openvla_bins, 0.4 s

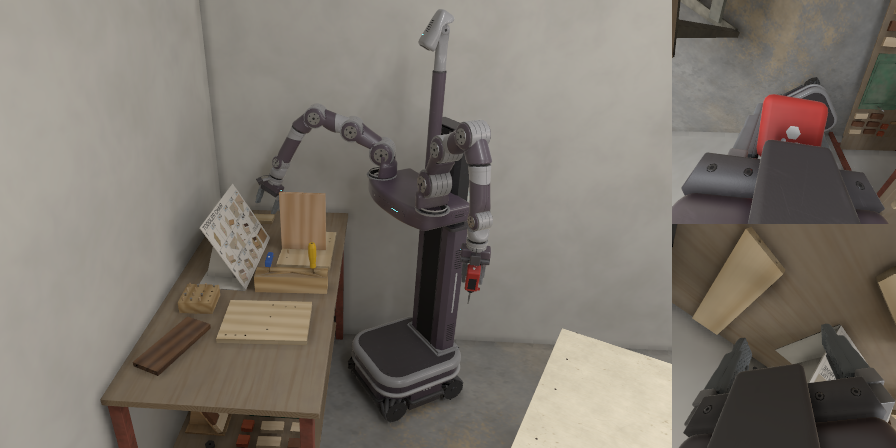R -322 -84 2439, -35 85 40, 76 51 -40, 92. L 465 187 1808, 0 89 45, -97 -11 21, 46. Base. Camera 1908, 0 -89 -45

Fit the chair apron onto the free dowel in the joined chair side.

89 132 168 92 204 184 250 128 128 128 128 128 128 97 128 128 128
